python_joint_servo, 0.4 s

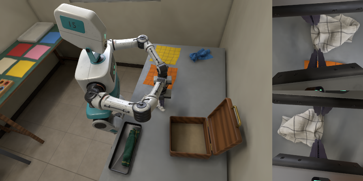R joints 98 31 -112 101 94 -71 -8, 447 -128 15, 0 0 -100, 97 -24 0, 3. L joints 86 8 -97 80 88 -82 -27, 470 -10 14, 0 0 -100, -99 15 0, 5. Torso joints 312. Base. Camera 380 -800 1052, -9 63 -77, 99 -3 -15
right.servo_j([1.713, 0.545, -1.951, 1.768, 1.635, -1.246, -0.135])
right.gripper.move(0.003)
left.servo_j([1.507, 0.148, -1.689, 1.394, 1.531, -1.430, -0.473])
left.gripper.move(0.005)
torso.move(0.312)
base.move(0.000, 0.000, 0.000)

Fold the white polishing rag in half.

right.servo_j([1.713, 0.545, -1.950, 1.770, 1.633, -1.246, -0.133])
right.gripper.move(0.001)
left.servo_j([1.506, 0.147, -1.689, 1.393, 1.530, -1.432, -0.471])
left.gripper.move(0.000)
